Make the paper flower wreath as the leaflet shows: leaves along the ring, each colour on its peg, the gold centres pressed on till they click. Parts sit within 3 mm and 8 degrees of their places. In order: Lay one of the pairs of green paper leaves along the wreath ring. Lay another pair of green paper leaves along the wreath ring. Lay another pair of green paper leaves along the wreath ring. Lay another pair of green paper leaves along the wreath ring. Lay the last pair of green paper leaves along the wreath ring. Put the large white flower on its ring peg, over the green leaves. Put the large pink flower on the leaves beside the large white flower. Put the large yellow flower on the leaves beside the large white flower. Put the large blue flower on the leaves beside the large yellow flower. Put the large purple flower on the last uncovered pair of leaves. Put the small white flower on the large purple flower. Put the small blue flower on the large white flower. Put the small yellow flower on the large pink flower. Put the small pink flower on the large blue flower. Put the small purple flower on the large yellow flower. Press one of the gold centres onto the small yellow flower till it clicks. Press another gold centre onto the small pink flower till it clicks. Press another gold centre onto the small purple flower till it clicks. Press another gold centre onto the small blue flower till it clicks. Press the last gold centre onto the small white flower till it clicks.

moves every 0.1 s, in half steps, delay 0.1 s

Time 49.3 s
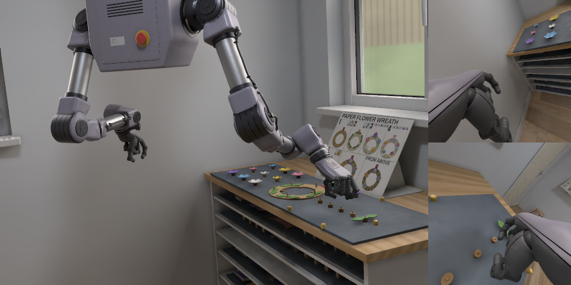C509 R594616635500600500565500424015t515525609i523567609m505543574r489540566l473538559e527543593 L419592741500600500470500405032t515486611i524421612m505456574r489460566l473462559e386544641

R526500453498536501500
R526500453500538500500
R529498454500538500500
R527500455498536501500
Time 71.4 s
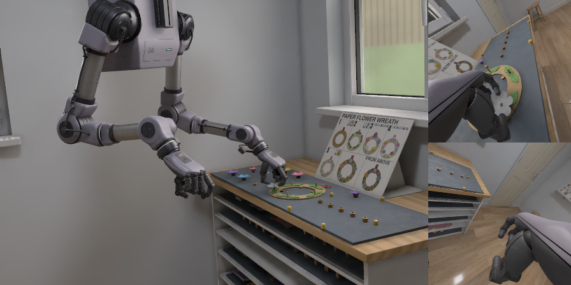C509 R481593587500600500585500448023t515521609i523573610m505543574r489540566l473537559e391544641 L550623719500600500418500557023t515480608i523427610m505456568r488459561l473461556e457549752

L500508500t501499500i500501500m500500501r500500501l500501500
Lt500503500i500498500m500500504r500501503l500501503
Lt500505501i500496501m500500506r500501505l500501504
Li500495501
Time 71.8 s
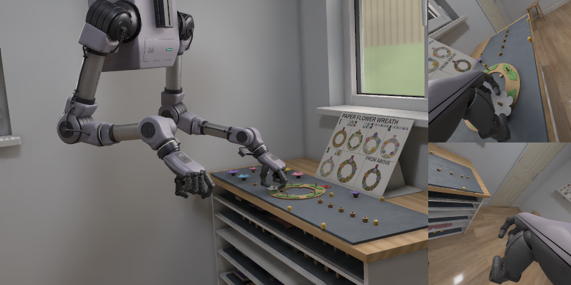C509 R481593587500600500585500448023t515521609i523573610m505543574r489540566l473537559e391544641 L550625719500600500418500557025t515481609i523426610m505456571r489460563l473462557e457549752

Ll500500502
Li500499500
hold
hold
L500478500
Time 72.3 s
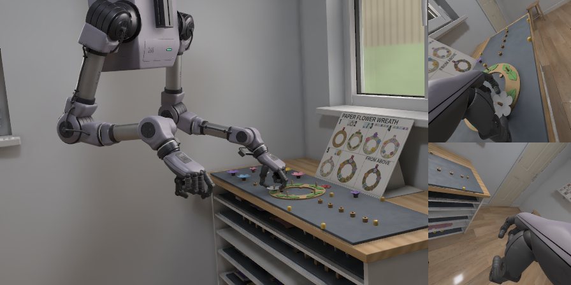C509 R481593587500600500585500448023t515521609i523573610m505543574r489540566l473537559e391544641 L550625719500600500418500557031t515485609i524422610m505456574r489460566l473462560e457549752

L502458503t500501501i500499501
L511458519
L524466537500498500500
L536480555
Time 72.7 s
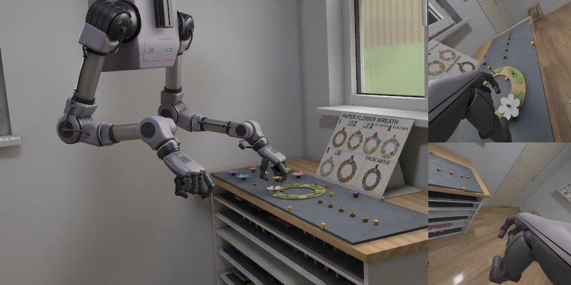C509 R481593587500600500585500448023t515521609i523573610m505543574r489540566l473537559e391544641 L552617723501600500418500557032t515486610i524421611m505456574r489460566l473462560e458548758

L545494571498496501500
L551500581
L555500584500496500500
L554500586502496499500
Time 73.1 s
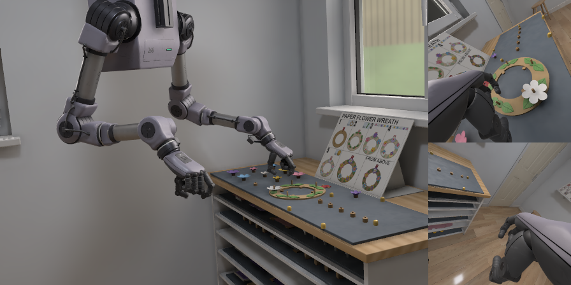C509 R481593587500600501585500448023t515521609i523573610m505543574r489540566l473537559e391544641 L563616739500600499416500555032t515486610i524421611m505456574r489460566l473462560e469542772

L553500585502494499500
L553498585
L551500581500496500500
L548504576500496500500
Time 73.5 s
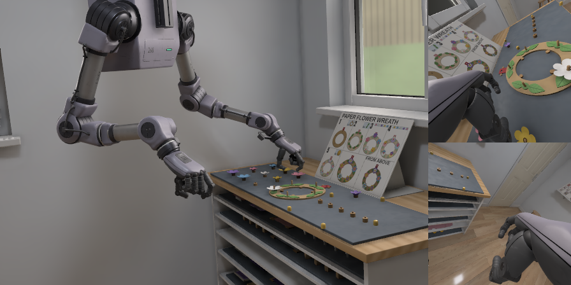C509 R481593587500600500585500448023t515521609i523573610m505543574r489540566l473537559e391544641 L574616757500600500415500552032t515486610i524421611m505456574r489460566l473462560e480536781

L542510566500496500500
L528512544
L515510526
L506506510
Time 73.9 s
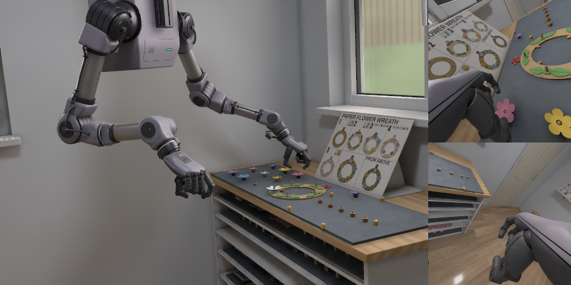C509 R481593587500600500585500448023t515521609i523573610m505543574r489540566l473537559e391544641 L581618768500600499414500551032t515486610i524421611m505456574r489460566l473462560e488534782

L502502503
hold
hold
L499512503
L499524503
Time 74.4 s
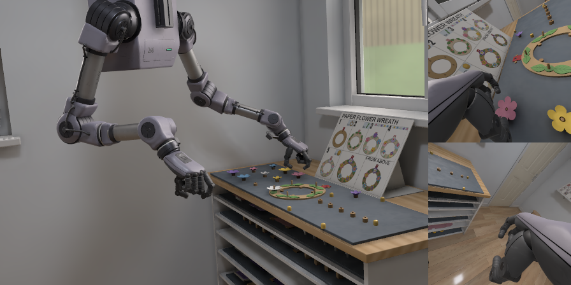C509 R481593587500600500585500448023t515521609i523573610m505543574r489540566l473537559e391544641 L581619768500600500414500551032t515486610i524421611m505456574r489460566l473462560e489534781

L500528500
L500524500
L500518500
L500510500
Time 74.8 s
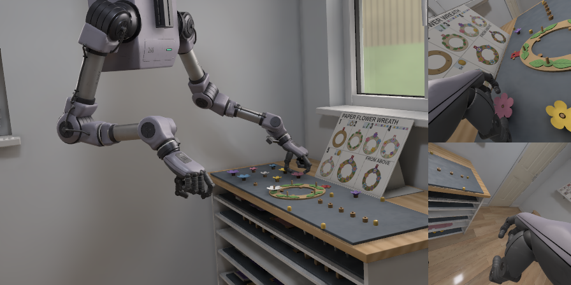C509 R481593587500600500585500448023t515521609i523573610m505543574r489540566l473537559e391544641 L581624769500600499414500551032t515486610i524421611m505456574r489460566l473462560e491536778

L500504500
hold
hold
Lt501497498i500504498
Lt501495498i500505498
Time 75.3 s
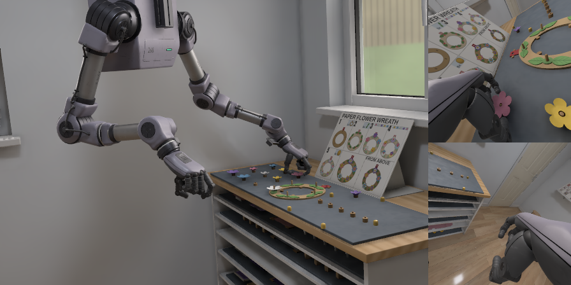C509 R481593587500600500585500448023t515521609i523573610m505543574r489540566l473537559e391544641 L581625769500600500414500550032t515486610i524421611m505456574r489460566l473462560e491536777

Li499505499
Lt500497500i500504500
Lt500497499i500501499
Lt500497499i500502499m500500497r500500498l500500498
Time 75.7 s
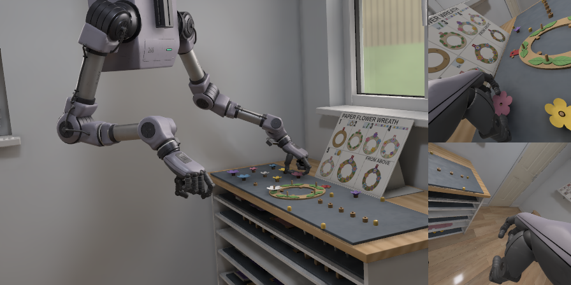C509 R481593587500600500585500448023t515521609i523573610m505543574r489540566l473537559e391544641 L581625769500600500414500550026t516482609i523426610m505456574r489460566l473462560e491536778

Lt500496499i500502499r500500497
Lm500500497r500500497l500500497
Lm500500497r500500497
Lm500500497r500499498l500500498
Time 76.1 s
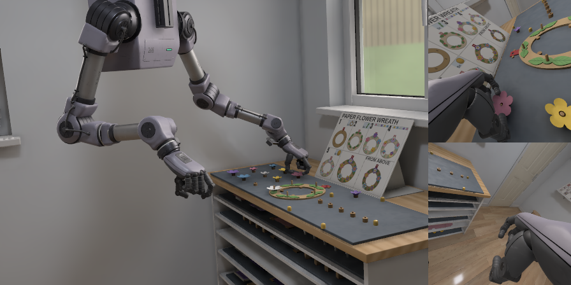C509 R481593587500600500585500448023t515521609i523573610m505543574r489540566l473537559e391544641 L581625769500600500414500550023t515480608i523426609m505456571r489460563l473462557e491536778

Ll500499498
L500498500
L500492500
L500484500
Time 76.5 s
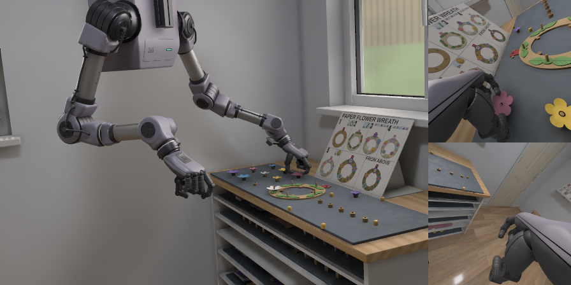C509 R481593587500600500585500448023t515521609i523573610m505543574r489540566l473537559e391544641 L581624769500600500414500551023t515479608i523426609m505456568r488459561l473461555e491536778

L500476500
L497470490500502500500
L490464471500508500500
L482470448500514500500
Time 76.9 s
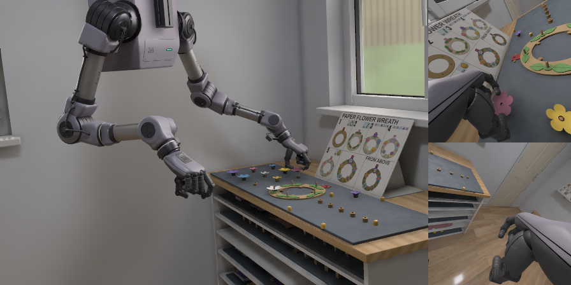C509 R481593587500600500585500448023t515521609i523573610m505543574r489540566l473537559e391544641 L580618766500600500415500553023t515479608i523426609m505456568r488459561l473461555e487534782

L476484431500518500500
L470498416500520500500
L470502407500522500500
L470502411500524500500
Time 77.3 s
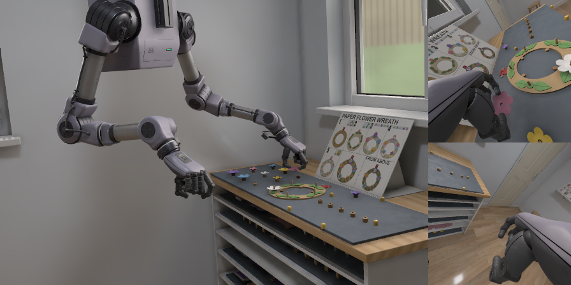C509 R481593587500600500585500448023t515521609i523573610m505543574r489540566l473537559e391544641 L574616749500600501424500565023t515479608i523426609m505456568r488459561l473461555e482538777

L474504423498520501500
L481506442498516501500
L488506463500510500500
L494508478500506500500
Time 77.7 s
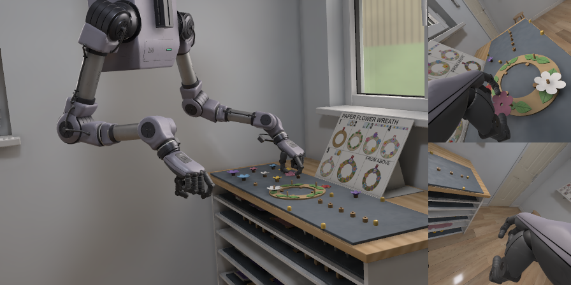C509 R481593587500600500585500448023t515521609i523573610m505543574r489540566l473537559e391544641 L570617736500600500432500573023t515479608i523426609m505456568r488459561l473461555e479543770

L498514492
L499514498
hold
hold
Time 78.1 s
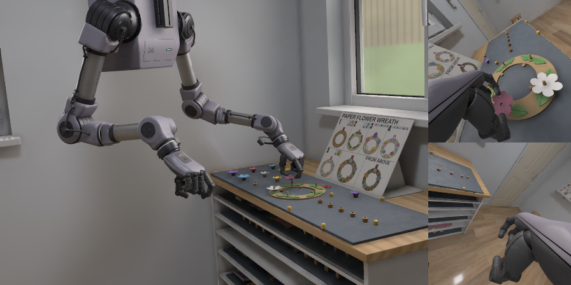C509 R481593587500600500585500448023t515521609i523573610m505543574r489540566l473537559e391544641 L569619735500600500433500574023t515479608i523426609m505456568r488459561l473461555e480544768

hold
L501502502
L499506503
L498510501
L500512500
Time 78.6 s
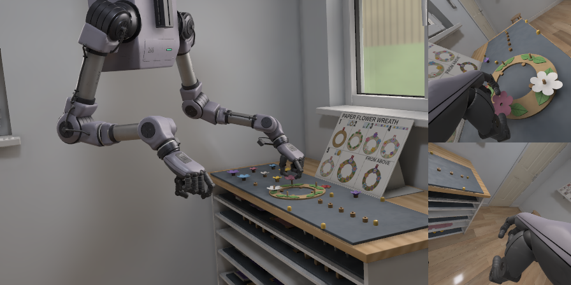C509 R481593587500600500585500448023t515521609i523573610m505543574r489540566l473537559e391544641 L569620735500600500433500574023t515479608i523426609m505456568r488459561l473461555e480544768

L500514500
L500516500
L500518500
L500516500
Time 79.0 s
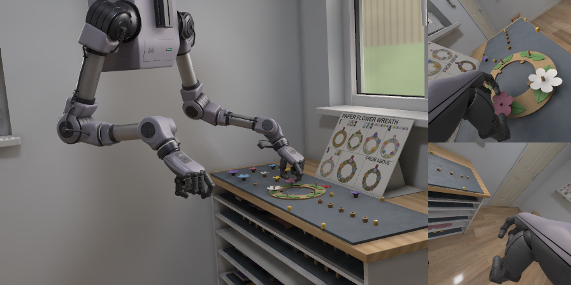C509 R481593587500600500585500448023t515521609i523573610m505543574r489540566l473537559e391544641 L569624735500600500433500574023t515479608i523426609m505456568r488459561l473461555e481545766

L500508500t501500500i500501500m500500501r500500501l500500501
Lt500503501i500498501m500500504r500501503l500501503
Lt500505501i500496501m500500505r500501505l500501504
Lt500505501m500500504l500501504
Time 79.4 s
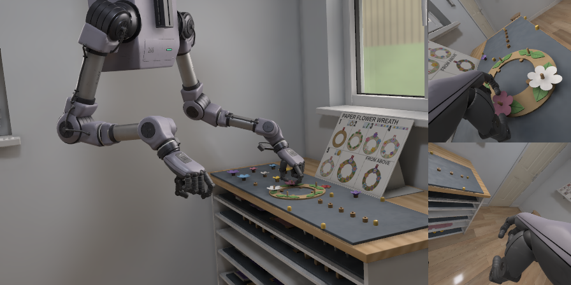C509 R481593587500600500585500448023t515521609i523573610m505543574r489540566l473537559e391544641 L569625735500600500433500574026t515482609i524424610m505456572r489460564l473462558e481545765

Ll500500502
Lm500500501
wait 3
L500478500
L499456503t500501501i500499501
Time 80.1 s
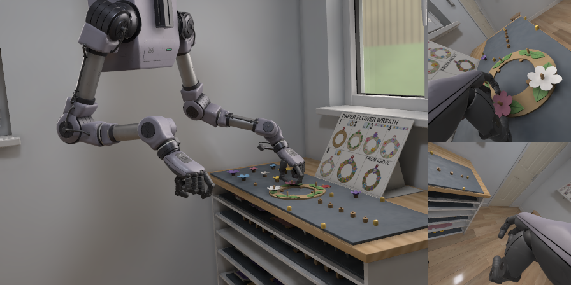C509 R481593587500600500585500448023t515521609i523573610m505543574r489540566l473537559e391544641 L569625735500600500433500574030t516485609i524422610m505456574r489460566l473462560e480545766

L500456523500498500500
L500468544498494501500t500501501
L502482568498490501500
L504494583500488500500
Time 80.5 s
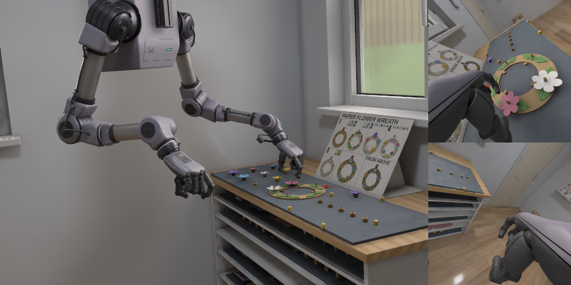C509 R481593587500600501585500448023t515521609i523573610m505543574r489540566l473537559e391544641 L569616741500600500431500572032t515486610i524421611m505456574r489460566l473462560e479539777

L502500596500486500500
L502500600500484500500
L503500602500484500500
L503500602500484500500
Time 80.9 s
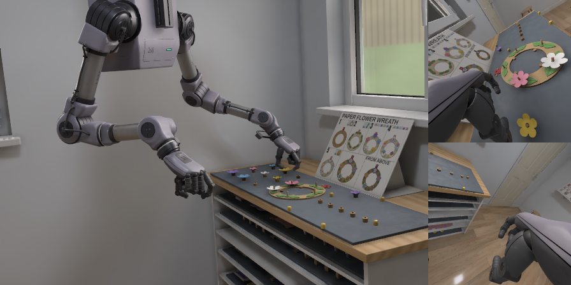C509 R481593587500600501585500448023t515521609i523573610m505543574r489540566l473537559e391544641 L570616762500600500423500564032t515486610i524421611m505456574r489460566l473462560e481529789

L502500605500484500500
L502502600500484500500
L502506589500486500500
L502510575500490500500
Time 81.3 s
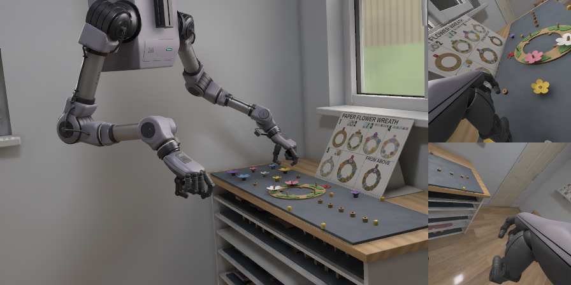C509 R481593587500600501585500448023t515521609i523573610m505543574r489540566l473537559e391544641 L570616784500600500416500554032t515486610i524421611m505456574r489460566l473462560e485521796

L503510554502492499500
L502510531
L500508512501498502500
hold
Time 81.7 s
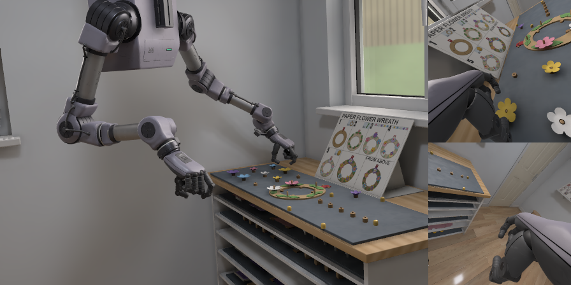C509 R481593587500600500585500448023t515521609i523573610m505543574r489540566l473537559e391544641 L571618794500600500414500550032t515486610i524421611m505456574r489460566l473462560e488521796

hold
L499512503
L500524504
L502528503
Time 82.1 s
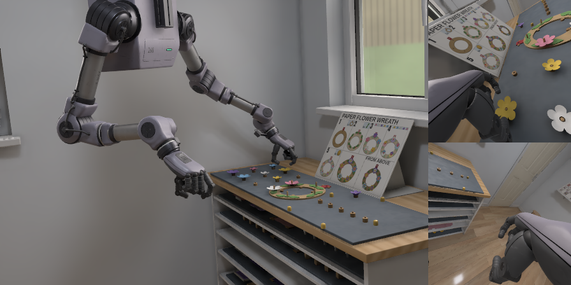C509 R481593587500600500585500448023t515521609i523573610m505543574r489540566l473537559e391544641 L570620794500600500414500550032t515486610i524421611m505456574r489460566l473462560e489523794

L501524502
L500518500
L500510500
L500504500
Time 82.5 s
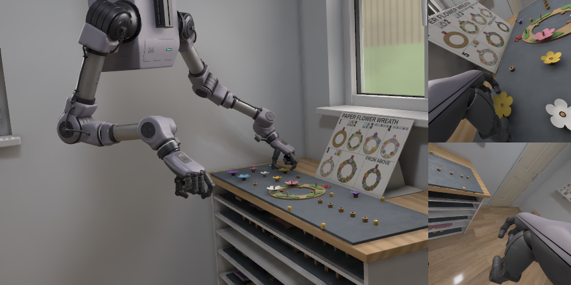C509 R481593587500600500585500448023t515521609i523573610m505543574r489540566l473537559e391544641 L571625794500600500414500550032t515486610i524421611m505456574r489460566l473462560e491526790

hold
Lt500498498i500502498
Lt500495498i500505498
L500500500500502500500
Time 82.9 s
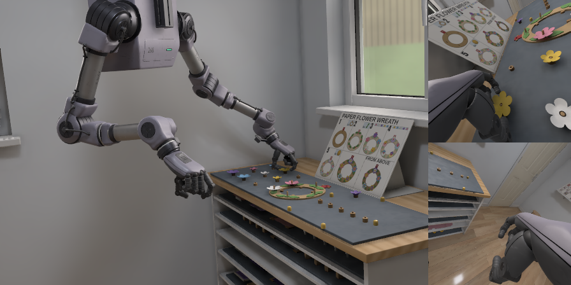C509 R481593587500600500585500448023t515521609i523573610m505543574r489540566l473537559e391544641 L571625794500600500414500550029t515484609i524424610m505456574r489460566l473462560e491526790

Lt500496500i500505500
Lt500498500i500501500
Lt500497499i500502499m500500498r500500498l500500499
Lm500500497r500500497l500500497
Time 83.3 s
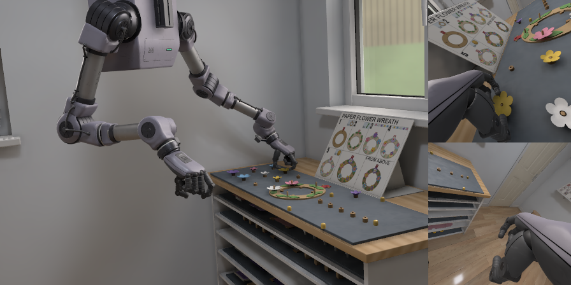C509 R481593587500600500585500448023t515521609i523573610m505543574r489540566l473537559e391544641 L571625795500600500414500551024t515481608i523426609m505456574r489460566l473462559e491526790

Lm500500497r500500497
Li500502500m500500497r500500497l500500498
Lt501497500m500500497r500499498l500499498
Lr500499498
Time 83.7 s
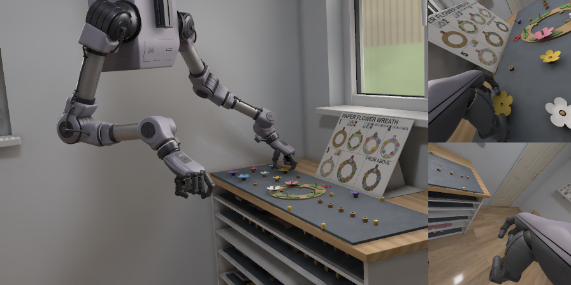C509 R481593587500600500585500448023t515521609i523573610m505543574r489540566l473537559e391544641 L571625795500600500414500551023t515480608i523427609m505456570r489459562l473462556e491526790

hold
L500496500
L500488500
L500480500
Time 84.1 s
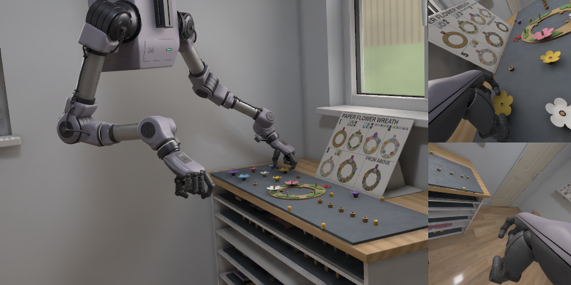C509 R481593587500600500585500448023t515521609i523573610m505543574r489540566l473537559e391544641 L571624794500600500414500551023t516480608i523426610m505456569r488459561l473461555e490525791

L499474498
L497466479500498500500
L494464453
L489476425500498500500
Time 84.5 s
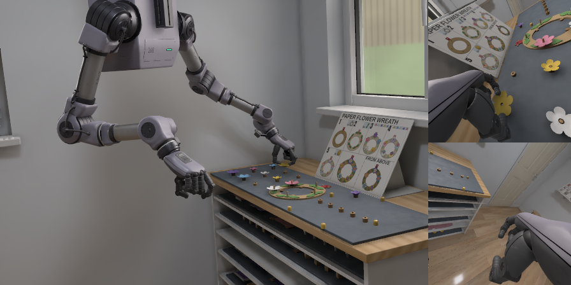C509 R481593587500600501585500448023t515521609i523573610m505543574r489540566l473537559e391544641 L570617790500600500414499550023t516480608i523426610m505456569r488459561l473461555e485521796

L488492407500496500500
L487500397
L488500394499496498500
L487500390499496498500
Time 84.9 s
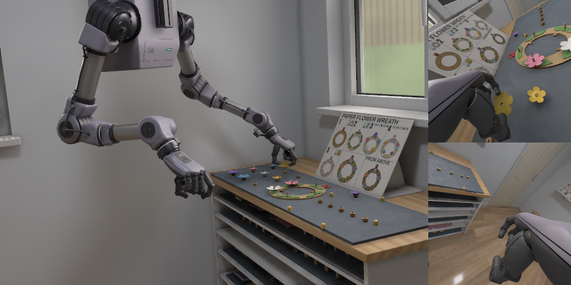C509 R481593587500600500585500448023t515521609i523573610m505543574r489540566l473537559e391544641 L568616769500600500412500548023t516480608i523426610m505456569r488459561l473461555e476529790

L487502390500496500500
L488500391500496500500
L487500392
L487500392499498498500
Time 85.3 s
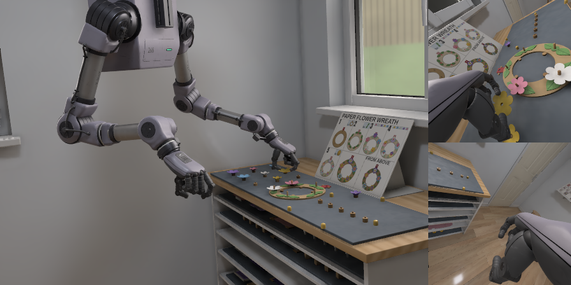C509 R481593587500600500585500448023t515521609i523573610m505543574r489540566l473537559e391544641 L565616745500600500411500546023t516480608i523426610m505456569r488459561l473461555e469541774

L487502392500496500500
L487500390500496500500
L486500391500496500500
L486500391
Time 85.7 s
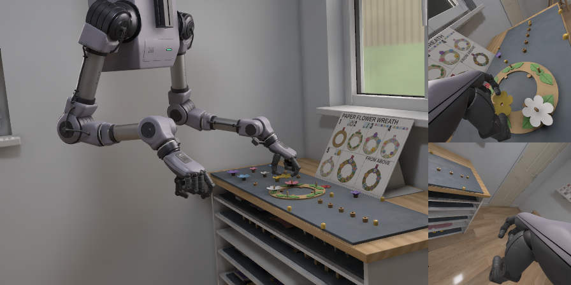C509 R481593587500600500585500448023t515521609i523573610m505543574r489540566l473537559e391544641 L562616721500600500410500543023t516480608i523426610m505456569r488459561l473461555e464550752

L488500394500496500500
L489504400
L490506414500498500500
L493506444
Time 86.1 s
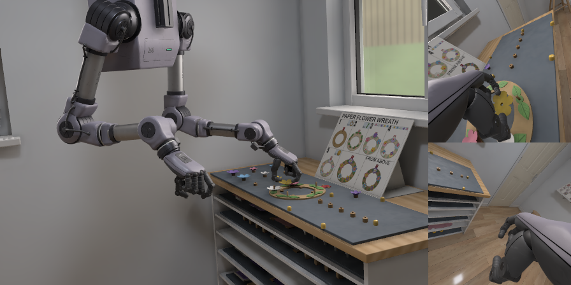C509 R481593587500600500585500448023t515521609i523573610m505543574r489540566l473537559e391544641 L560616700500600500409500541023t516480608i523426610m505456569r488459561l473461555e461552730

L495508468
L497512488
L500514496498498501500
L500510500
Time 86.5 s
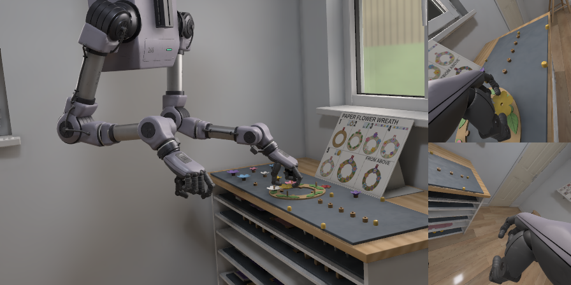C509 R481593587500600500585500448023t515521609i523573610m505543574r489540566l473537559e391544641 L559619696500600500408500540023t516480608i523426610m505456569r488459561l473461555e461552725

L501504502500500500500
hold
hold
L498502501500502500500
L498506501
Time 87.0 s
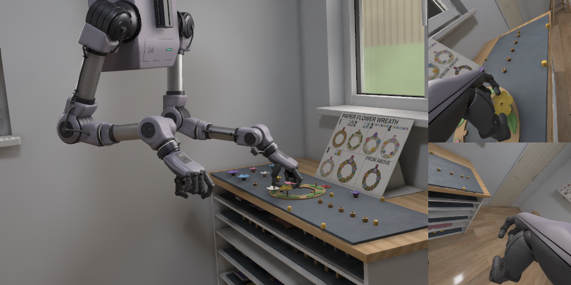C509 R481593587500600500585500448023t515521609i523573610m505543574r489540566l473537559e391544641 L559619696500600500409500540023t516480608i523426610m505456569r488459561l473461555e461552726

L500510500500502500500
L502510499
L500514500
L498518501
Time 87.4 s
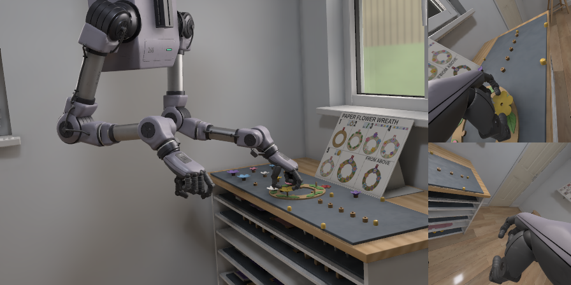C509 R481593587500600500585500448023t515521609i523573610m505543574r489540566l473537559e391544641 L559621696500600500409500542023t516480608i523426610m505456569r488459561l473461555e462552726

L498518501
L500514500i500503499
L500508500t500499500i500501500m500500501r500500501l500500501
Lt500503500i500498500m500500504r500501503l500501503
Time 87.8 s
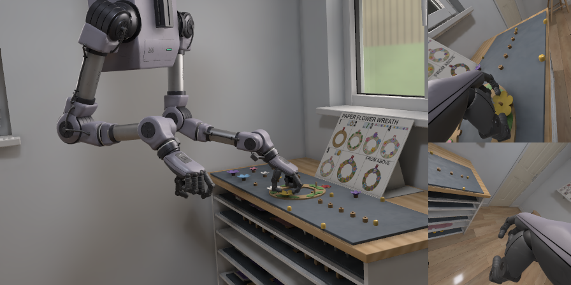C509 R481593587500600500585500448023t515521609i523573610m505543574r489540566l473537559e391544641 L559625696500600500409500542023t516479608i523426610m505456569r488459561l473461555e463552726

Lt500505501i501496501m500500505r500501505l500501504
Lt500506501m500500504
Li500497500
Lt500501500i500499500
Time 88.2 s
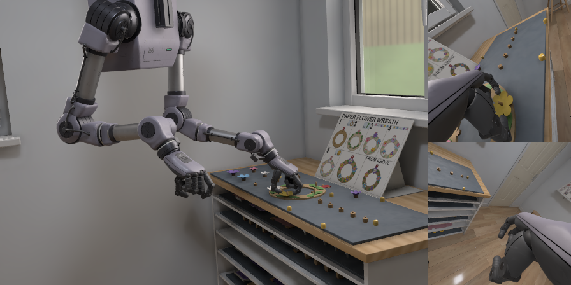C509 R481593587500600500585500448023t515521609i523573610m505543574r489540566l473537559e391544641 L559625696500600500409500542030t516485609i524423611m505457574r489460566l473462559e463552726

hold
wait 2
L500478500
L499458503t500501501i500499501
L491456521500492500500
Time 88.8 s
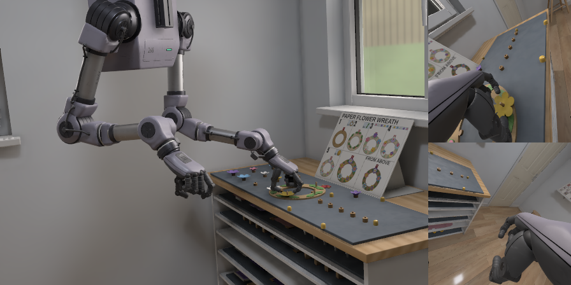C509 R481593587500600500585500448023t515521609i523573610m505543574r489540566l473537559e391544641 L559620696500600500409500542031t516485609i524422611m505457574r489460566l473462559e462552726

L481468543500484500500t500501501
L470482568500478500500
L463494584500474500500
L461500592500470500500
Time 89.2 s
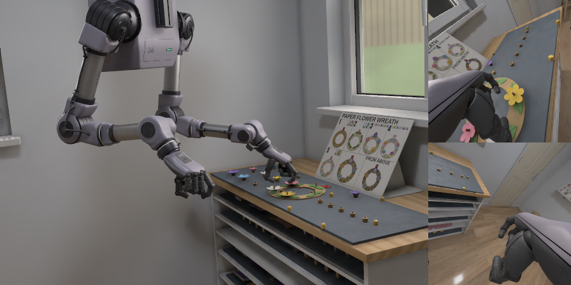C509 R481593587500600501585500448023t515521609i523573610m505543574r489540566l473537559e391544641 L553616710500600500404500527032t516486610i524421611m505457574r489460566l473462559e453551736

L458502596500466500500
L456502599500464500500
L454500600501466502500
L456500599503466501500
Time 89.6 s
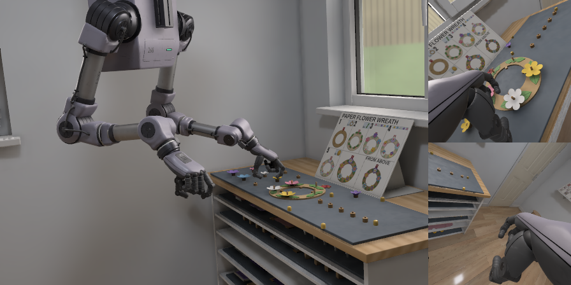C509 R481593587500600501585500448023t515521609i523573610m505543574r489540566l473537559e391544641 L543616731500600500400500502032t516486610i524421611m505457574r489460566l473462559e443546752

L457500598502466499500
L454502600500466500500
L455502602500466500500
L457500598500466500500
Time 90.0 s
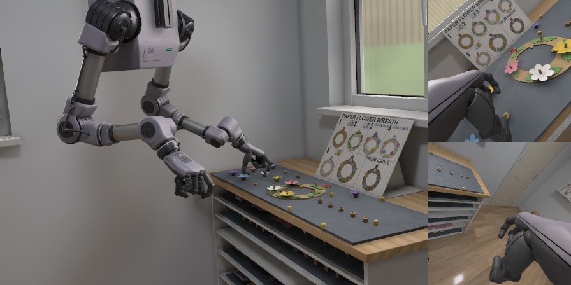C509 R481593587500600501585500448023t515521609i523573610m505543574r489540566l473537559e391544641 L534616753500600500403500477032t516486610i524421611m505457574r489460566l473462559e438537770

L459502593500466500500
L461506589502468499500
L467510575502474499500
L477512552500482500500
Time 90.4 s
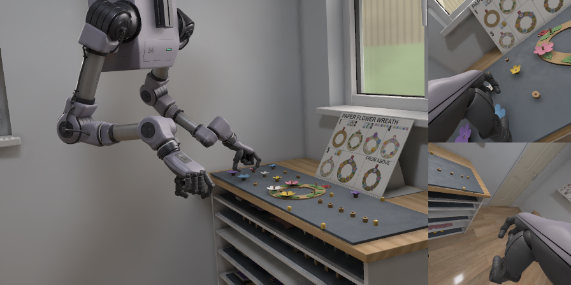C509 R481593587500600501585500448023t515521609i523573610m505543574r489540566l473537559e391544641 L525617771500600500411500455032t516486610i524421611m505457574r489460566l473462559e436527783

L486510529500490500500
L494508513
hold
hold
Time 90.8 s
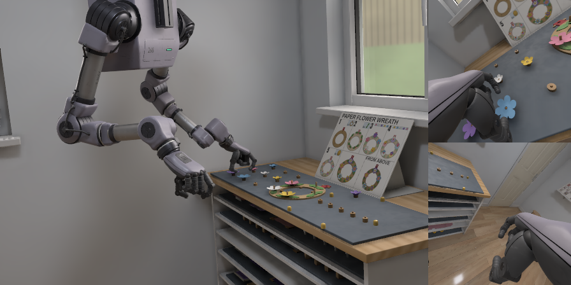C509 R481593587500600500585500448023t515521609i523573610m505543574r489540566l473537559e391544641 L523618775500600500413500451032t516486610i524421611m505457574r489460566l473462559e437526784

hold
L501512502500498500500
L503524505
L502528503
L501524502
